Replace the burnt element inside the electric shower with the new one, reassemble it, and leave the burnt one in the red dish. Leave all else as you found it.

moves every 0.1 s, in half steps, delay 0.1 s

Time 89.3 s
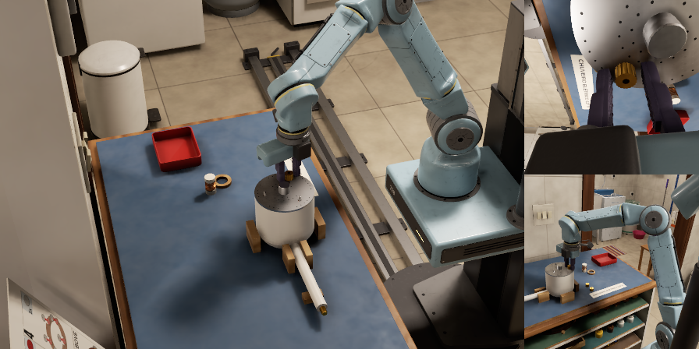C539 R511789607500600500405500468026e563720668

R501500488500602500500
R497500488500604500500
R495500489500602500500
R494500491500602500500
R491500491500606500500
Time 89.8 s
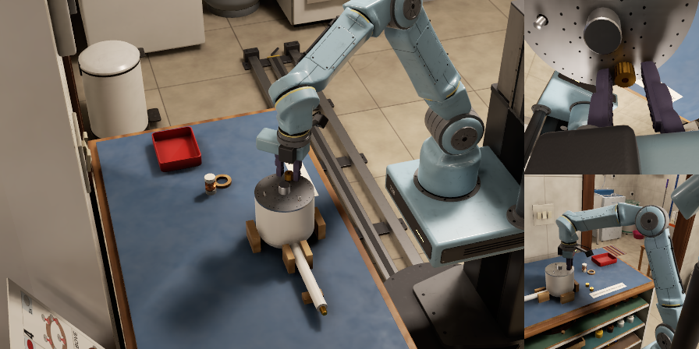C539 R510789604500600500420500559026e565720662

R490500493500608500500
R488500496500610500500e497504488
R490500497498608499500
R489502502498606499500
R489500502500606500500
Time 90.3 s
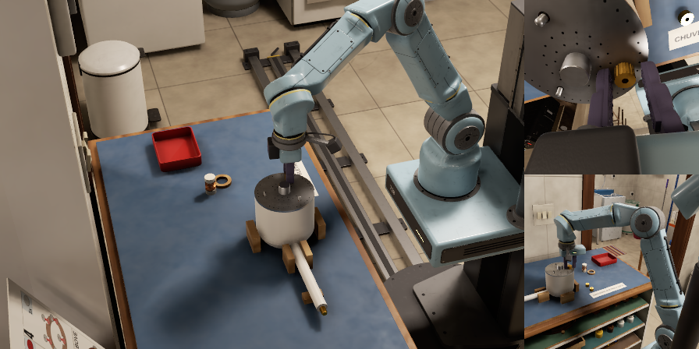C539 R507789603500600500509500600026e566720658

R489498505500608500500
R491500506500608500500
R493500510500608500500
R495500511500606500500
R499500512498606499500
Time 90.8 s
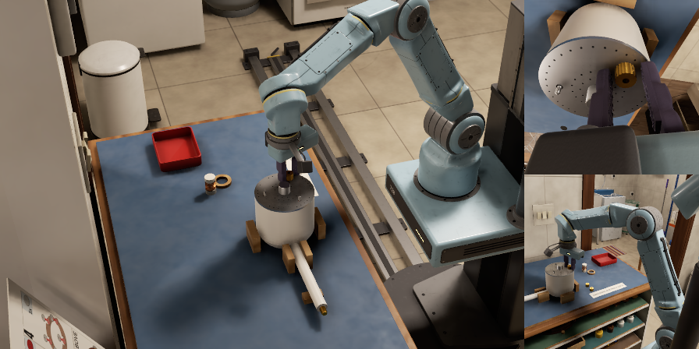C539 R505789605500600500589500545026e568720654

R503500510500604500500
R507500507500584500474
R505500504500542500500
hold
hold
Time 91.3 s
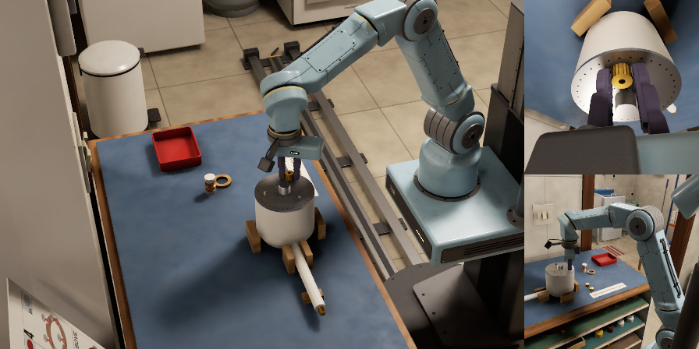C539 R506789607500600500598500478017e571719653

hold
hold
hold
hold
R501500496500456500500
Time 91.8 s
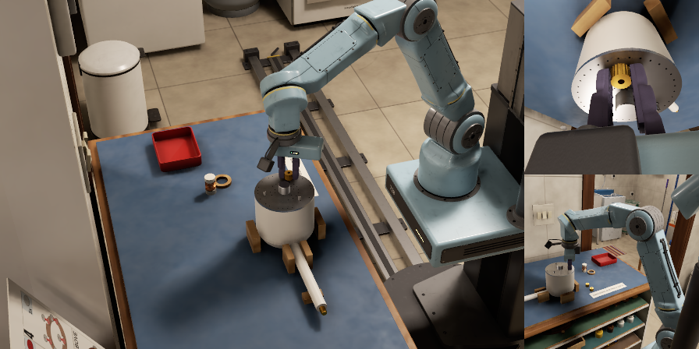C539 R506789607500600500598500478016e571719653

R500500493500410500500
R501500491500394500500
R503500492500394500500
R505500494500394500500
R506500495500394500500e487500518
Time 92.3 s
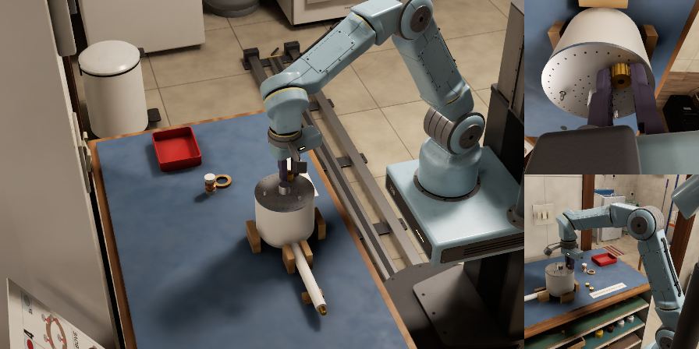C539 R506789605500600500575500566016e568720655

R505500496500392500500
R506500499500394500500
R507500497500394500500
R507500500500392500500
R507500500500394500500
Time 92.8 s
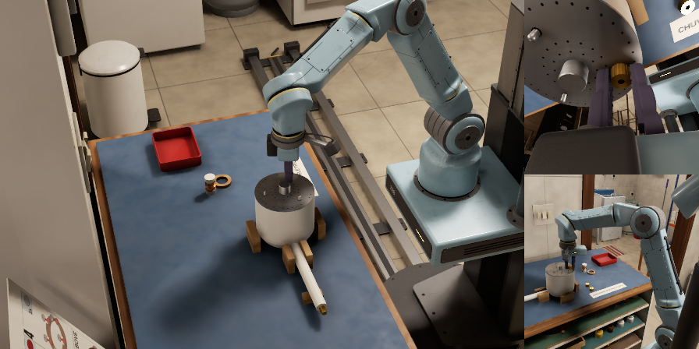C539 R508789604500600500484500599016e566720660

R506500502500394500500
R506500505500392500500
R505502506500396500500
R503502507500396500500
R501500506500396500500e488504521
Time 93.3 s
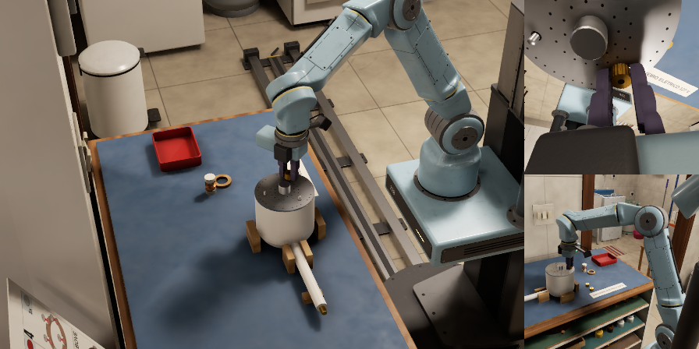C539 R510789605500600500408500539016e564720664

R500502507500398500500
R500502507500398500500
R498502506500398500500
R496502505500398500500
R496502505500396500500
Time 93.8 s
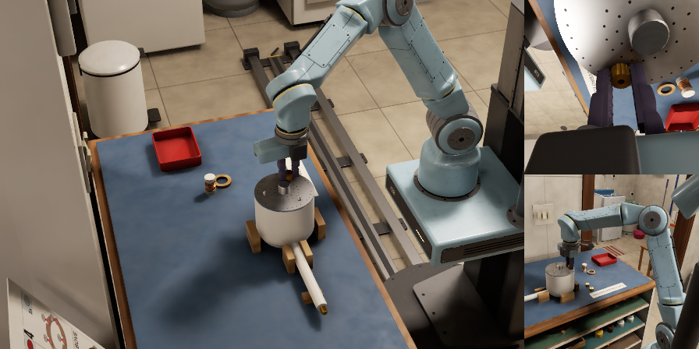C539 R509789607500600500415500447016e561721669

R495502504500396500500
R493502503500396500500e475512521
R492502501500398500500
R494502501500414500510
R496502499500452500500
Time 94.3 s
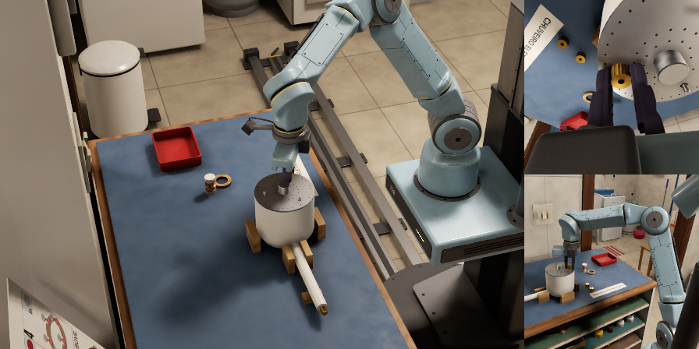C539 R508789608500600500491500400020e555724673

hold
hold
R503500500500518500500
R506500502500558500500
R509500504499592502500
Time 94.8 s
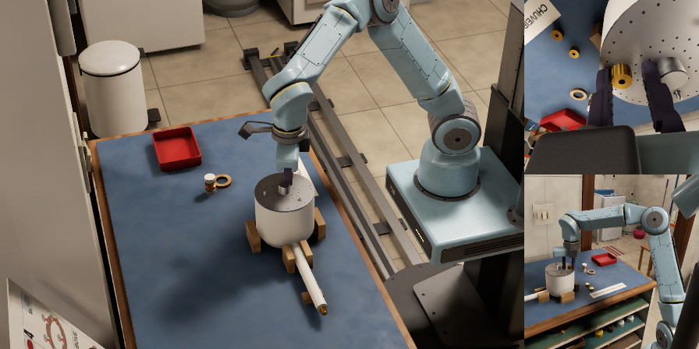C539 R508789609500600500479500402027e556723673

R512500501499604502500
R511500495500604500500
R507500490500602500500
R504498491500602500500
R504500491500602500500
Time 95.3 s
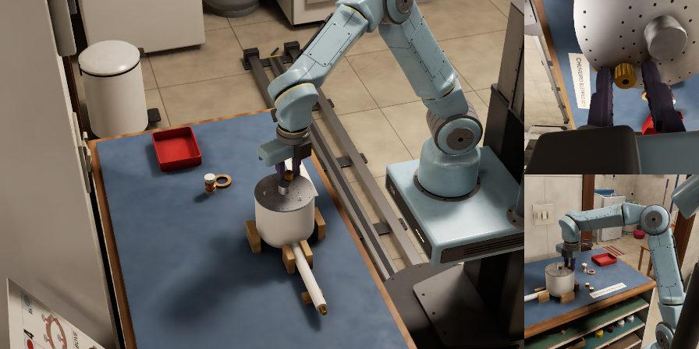C539 R511789607500600500407500463027e563720668

R503500490500600500500
R499500487500602500500
R498500489500602500500e503502485
R495500489500602500500
R493500493500606500500
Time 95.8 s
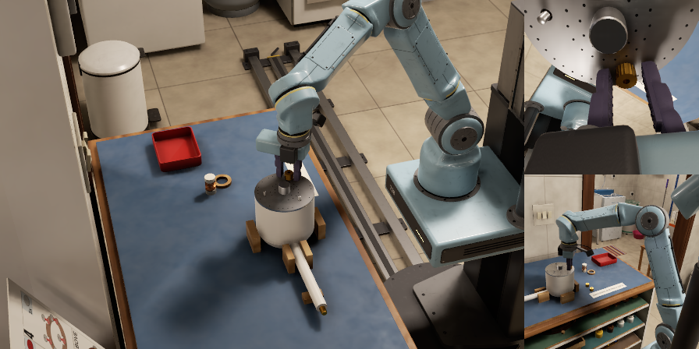C539 R510789605500600500416500555027e565720663

R491500491500606500500
R490500493500606500500
R491500496500606500500
R488500499500606500500
R487500501500606500500
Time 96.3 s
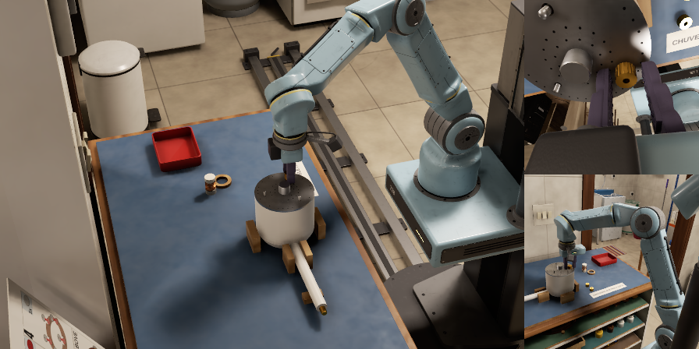C539 R508789603500600500502500600027e566720658

R488500503500606500500
R489500505500608500500
R493500507500606500500
R493500510498606499500
R495498511498606499500
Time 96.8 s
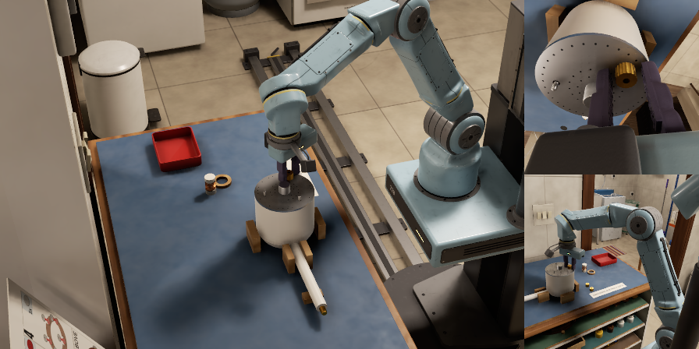C539 R505789605500600500586500552027e568720654

R496500512500604500500
R500502510500608500500e510496497
R502500511500606500500
R503500510500606500500
R509500504500602500500
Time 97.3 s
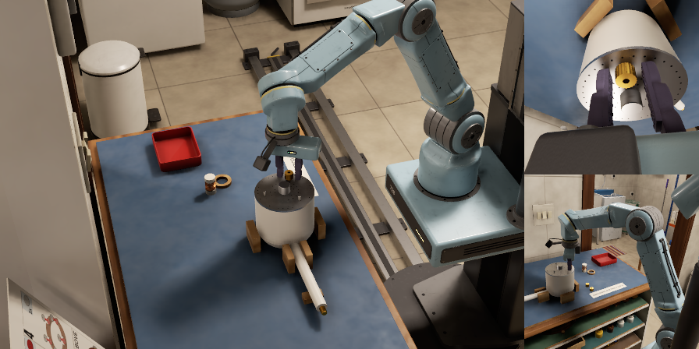C539 R505789607500600500590500456027e571719652

R509500501500578500473
R504498501500538500500
R502500501
hold
hold
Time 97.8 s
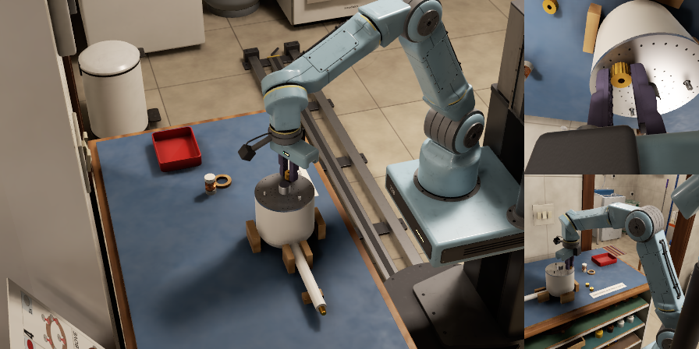C539 R506789608500600500568500427017e573719651

hold
hold
hold
R500500497500456500500
R496500495500412500500
R497500493500396500500
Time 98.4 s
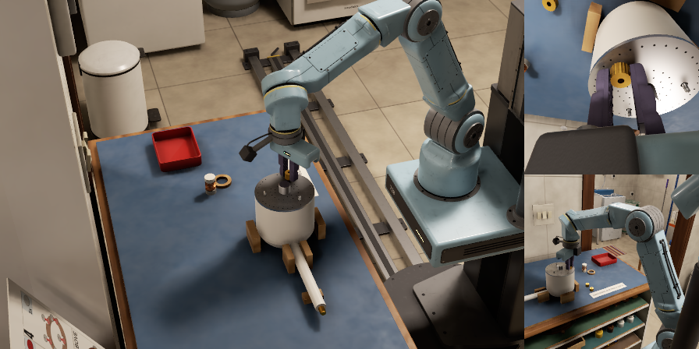C539 R506789607500600500583500444016e572719652

R497500493500394500500
R500500493500394500500
R500500493500396500500
R502500494500396500500
R502500494500396500500
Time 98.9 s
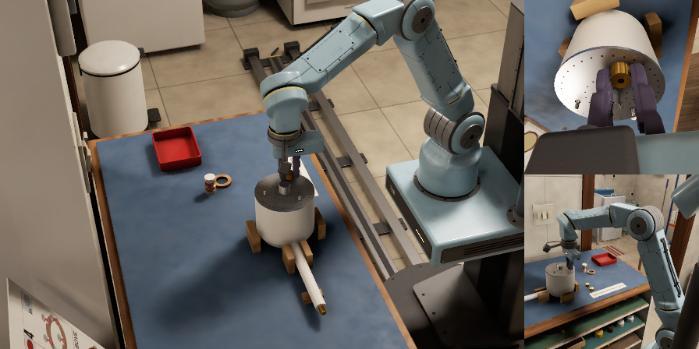C539 R506789605500600500592500538016e569720655

R504500495500394500500
R505500496499394502500e489500519
R505500496499396502500
R506500499500396500500
R506500499500394500500
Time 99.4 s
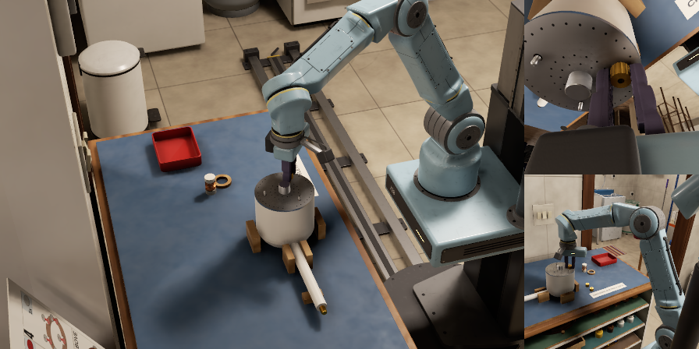C539 R507789604500600500518500598016e566720659

R506500502499396502500
R506500502500396500500
R505500504500396500500
R505500504499396502500
R504500505499394502500
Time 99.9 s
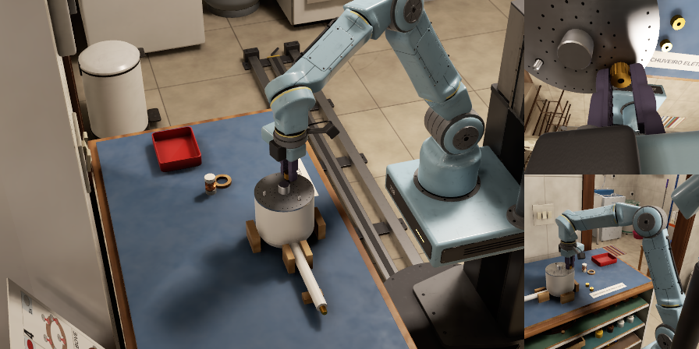C539 R509789605500600500428500570016e565720663

R502500504500394500500
R499500504500396500500e485504521
R499502504500396500500
R498502506499396502500
R496502505499394502500
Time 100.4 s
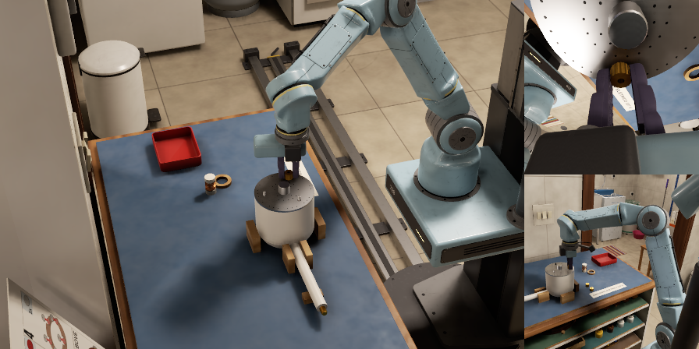C539 R510789607500600500402500478016e562721668

R496502505500396500500
R495502504500396500500
R495502504500396500500
R494502501500394500500e475514521
R493502500500394500500
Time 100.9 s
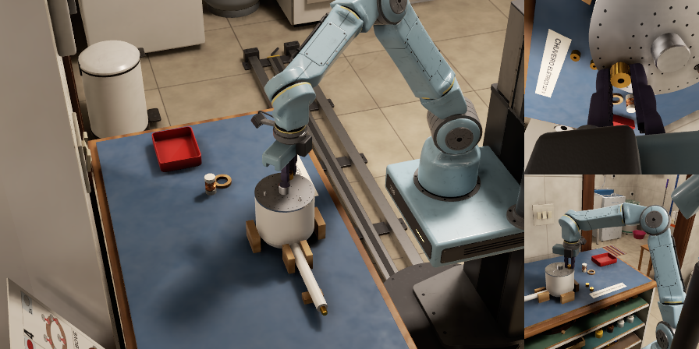C539 R508789608500600500465500406016e557723673

R493502500500396500500
R496498499501422498500
R497496500501464498500
R498494499
R500496500
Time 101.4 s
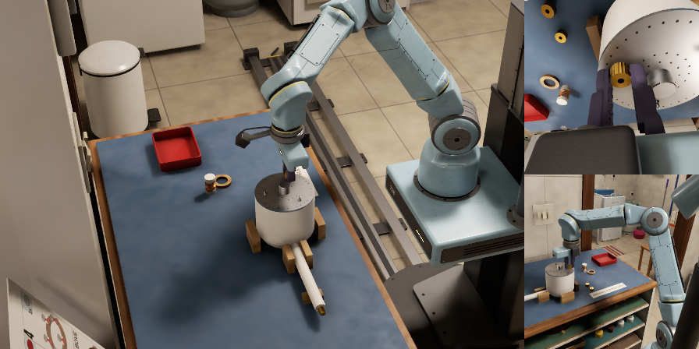C539 R507788608500600500529500404016e553725675

hold
hold
R500496500500502500500
R500472503500508500500
R499450509500522500500
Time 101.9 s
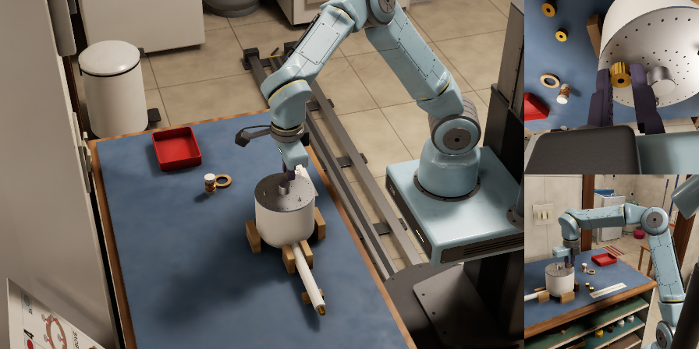C539 R507785608500600500526500403016e554724674

R498458523499558502500
R496480536500592500500
R494492545500608500500
R494498545500612500500
R494502545500612500500
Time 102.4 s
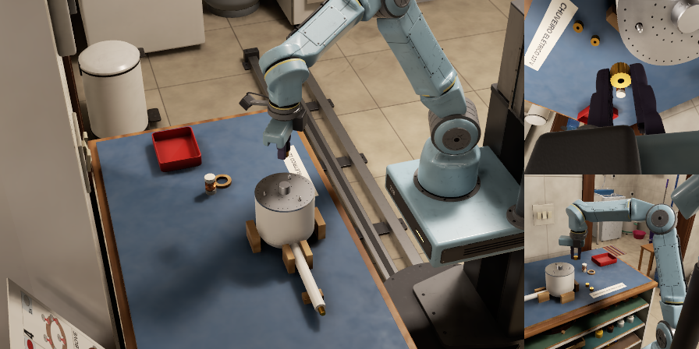C539 R506779618500600500447500415016e564719675

R494506543500612500500
R495512541500612500500e523490506
R496518539502610501500
R495532538502606501500
R497542532500604500500
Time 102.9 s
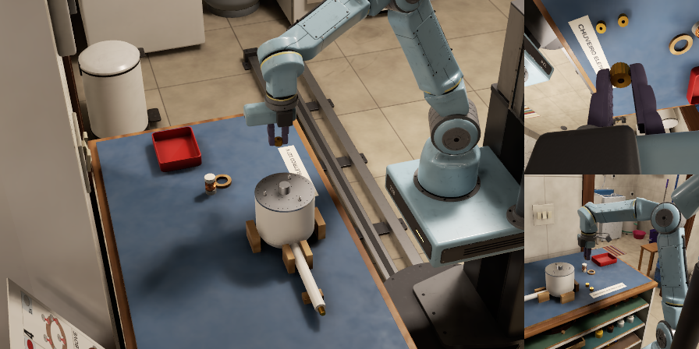C539 R505784629500600500400500503016e570716676

R496556526500598500500
R496570522500594500500
R499578519500592500500
R499578519500590500500
R497578518500590500500
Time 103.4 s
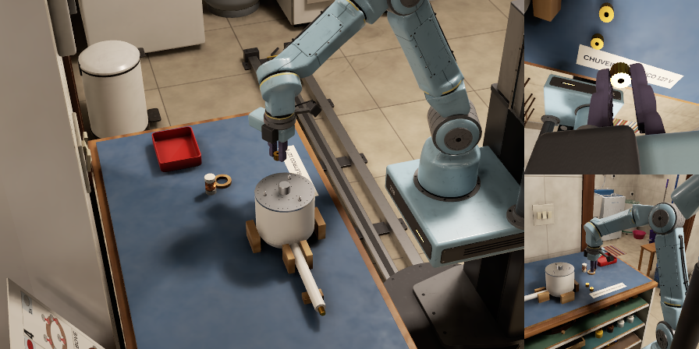C539 R504803635500600500439500579016e567717674

R497580515500574500500
R497578510500548500500
R498560506500524500500
R502540501500510500510
R502522501
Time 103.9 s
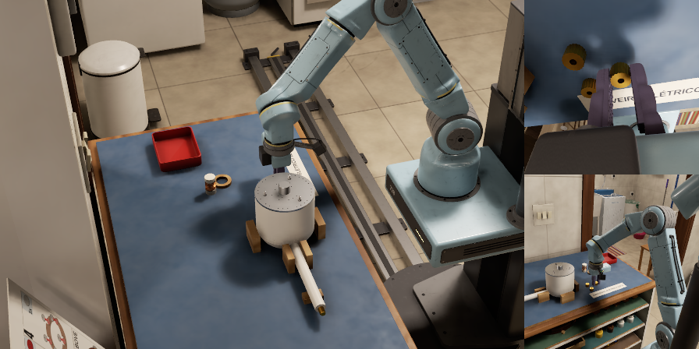C539 R503821638501600500476500597018e560721672

hold
hold
hold
hold
R501478496
R501454491500500500507
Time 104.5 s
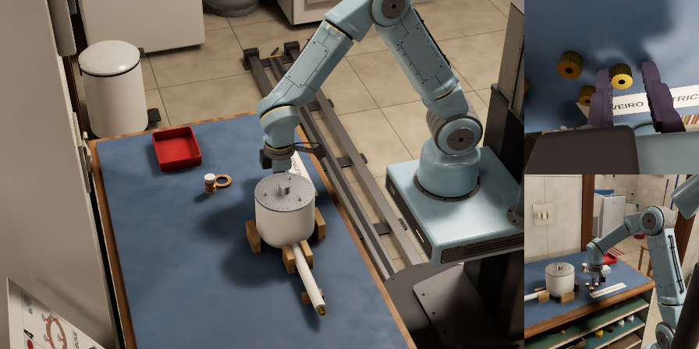C539 R504821638501600500476500597027e561721672

R504428488
R502406484
R504390478
R504384471
R505396452500500500500
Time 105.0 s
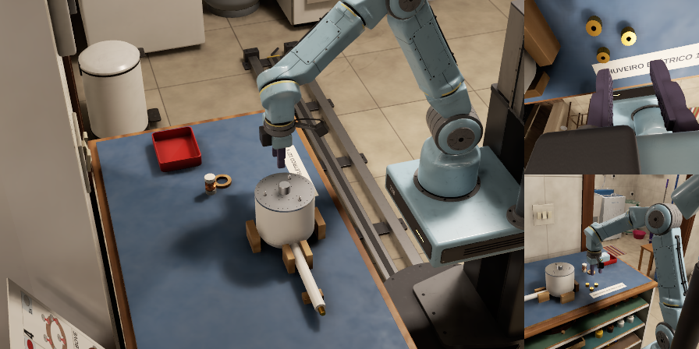C539 R504797633500600500476500597034e571716671

R507412429
R510446401e479510470
R509480385
R508498383
R511502392
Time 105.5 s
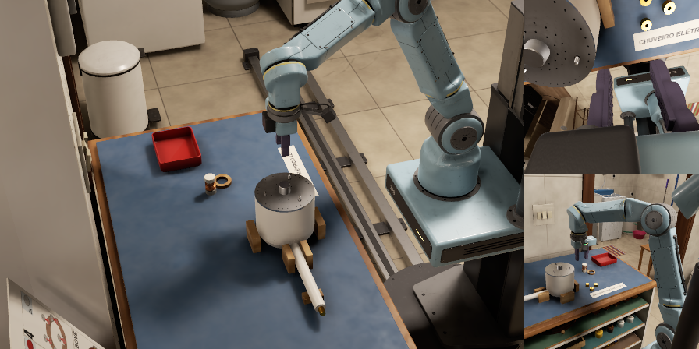C539 R506781609500600500476500597034e566719662

R509502415
R505502439
R502502470
hold
hold
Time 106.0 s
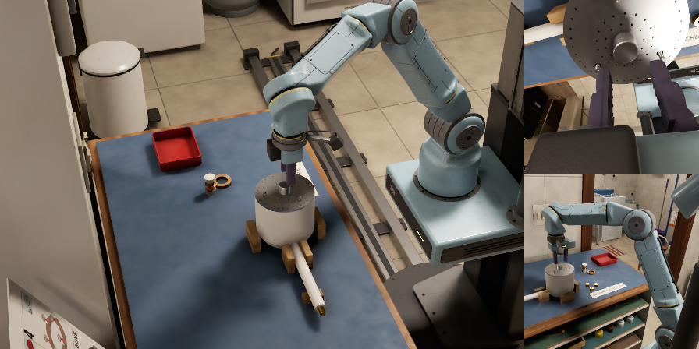C539 R508782592500600500476500597034e562723654

hold
R494514498
R488528496
R490534497
R497530500500500500495
